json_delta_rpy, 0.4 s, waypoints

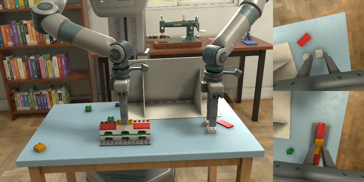R 564 113 89, 0 0 -100, 99 14 0, 25. L 476 440 52, 0 0 -100, 99 12 0, 46. Base. Camera 1476 336 557, -92 -17 -36, -17 98 -5

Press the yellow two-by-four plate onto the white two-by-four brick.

{"right": {"position": {"x": 0.0, "y": -0.3, "z": -1.4}, "rotation": {"roll": 0.1, "pitch": 0.0, "yaw": 0.0}, "grip": 0.00}, "left": {"position": {"x": 0.9, "y": 0.5, "z": -0.7}, "rotation": {"roll": 0.0, "pitch": 0.1, "yaw": 0.0}}, "base": {"forward": -0.3, "left": 0.1, "turn_left": 0.0}}
